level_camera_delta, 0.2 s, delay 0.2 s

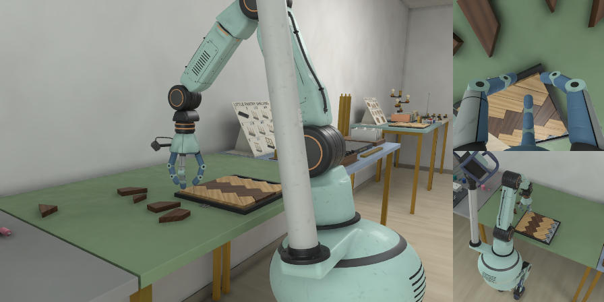R -120 278 1061, 0 100 0, 6 0 100, 46, tips 0 -31 146, 27 15 146, -27 15 146. Base. Camera 1130, 0 17 99, 100 -2 0

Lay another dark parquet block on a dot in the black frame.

R409501475500568501499t500500500i500500500m500500500 B500500500
